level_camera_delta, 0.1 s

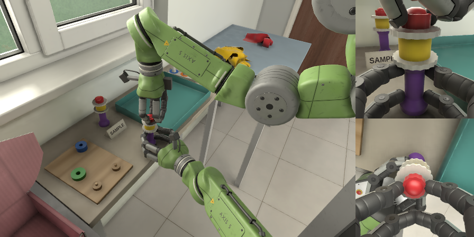R -42 433 513, 6 100 -2, 22 1 97, 20, tips 18 -18 146, 18 18 146, -18 5 140, -18 -5 140. L -56 513 513, -63 10 77, 77 0 63, 17, tips 18 16 146, 18 -17 145, -18 -18 146, -18 18 146. Base. Camera 548, 4 65 76, 100 -6 0

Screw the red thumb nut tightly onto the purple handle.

R500499500500501501484t501535480i500454469m500470479r500530479 L500500500500500500485t501468481i499545468m499546469r498457473 B500500500
